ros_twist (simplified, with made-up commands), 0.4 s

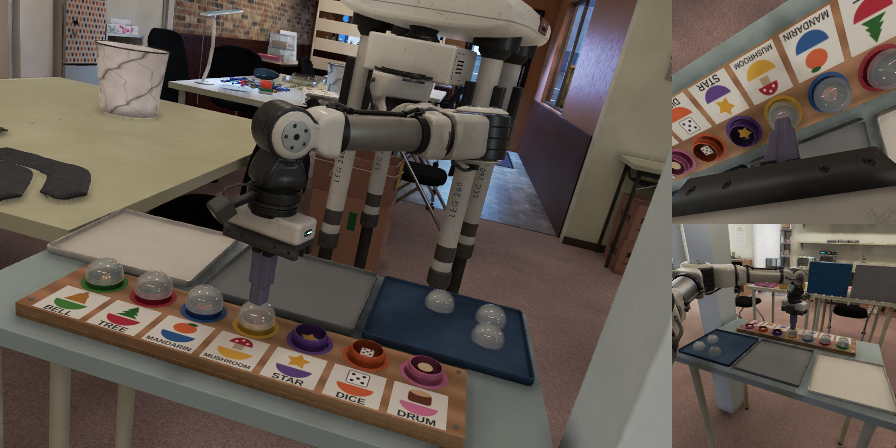R 828 73 69, 1 0 -100, 0 -100 0, 0. Base. Camera 1406 417 411, -87 -38 -32, -45 88 17

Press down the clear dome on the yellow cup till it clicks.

twist: {linear: {x: -0.001, y: 0.003, z: 0.026}, angular: {x: 0.00, y: 0.00, z: 0.00}}
gripper: {position: 0.000}
cmd_vel: {linear: {x: 0.000, y: 0.000}, angular: {z: 0.000}}
